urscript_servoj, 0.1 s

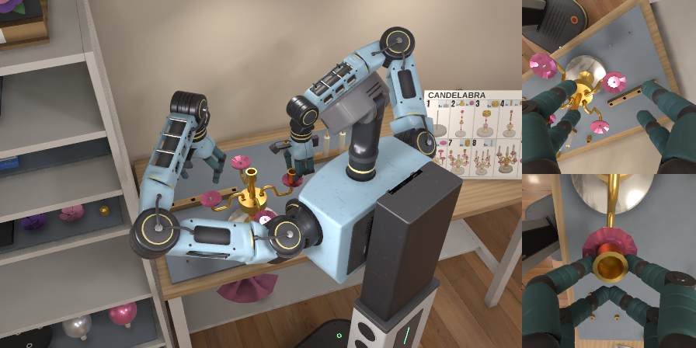R joints 136 31 -119 129 120 -65 102, 325 -71 214, 1 2 -100, 93 -36 0, 23, tips 18 -18 130, 19 21 130, -19 5 126, -19 -5 126. L joints 125 62 -91 115 -61 104 93, 383 221 359, 6 -9 -99, 81 58 0, 65, tips 18 40 131, 19 -41 131, -19 -40 131, -19 40 131. Torso joints 647. Base. Camera -499 751 1285, 57 -47 -68, -65 -76 -3
servoj([2.3686, 0.5336, -2.0757, 2.2437, 2.1024, -1.1343, 1.7869]) # right
rq_move(203) # right
set_thumb([0.018, -0.018, 0.130]) # right
set_index([0.019, 0.021, 0.130]) # right
set_middle([-0.019, 0.005, 0.126]) # right
set_ring([-0.019, -0.005, 0.126]) # right
servoj([2.1826, 1.0804, -1.5810, 2.0001, -1.0715, 1.8112, 1.6289]) # left
rq_move(107) # left
set_thumb([0.018, 0.040, 0.131]) # left
set_index([0.019, -0.041, 0.131]) # left
set_middle([-0.019, -0.040, 0.131]) # left
set_ring([-0.019, 0.040, 0.131]) # left
set_torso([0.647])
set_base([0.000, 0.000, 0.0000])

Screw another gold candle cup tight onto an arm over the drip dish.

servoj([2.3882, 0.5169, -2.0906, 2.2421, 2.1244, -1.1203, 1.9158]) # right
rq_move(237) # right
set_thumb([0.018, 0.006, 0.118]) # right
set_index([0.019, -0.017, 0.108]) # right
set_middle([-0.019, -0.019, 0.109]) # right
set_ring([-0.019, 0.019, 0.109]) # right
servoj([2.1822, 1.0790, -1.5812, 1.9979, -1.0718, 1.8112, 1.6282]) # left
rq_move(106) # left
set_thumb([0.019, 0.041, 0.131]) # left
